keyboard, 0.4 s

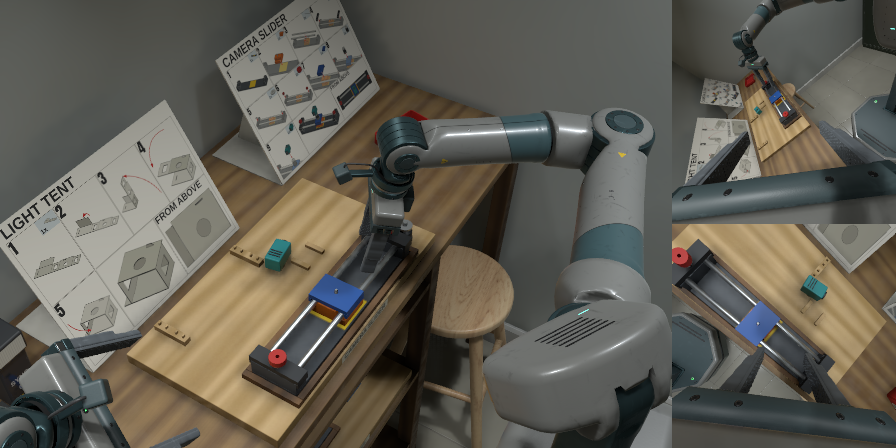R 60 1051 1019, -17 98 10, -1 -10 99, 72. L -211 830 569, 41 62 67, 55 41 -72, 128. Base. Camera 1983, 0 70 72, 100 0 0

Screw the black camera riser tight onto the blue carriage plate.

R> d43 f16 w72 q32 l7 z4
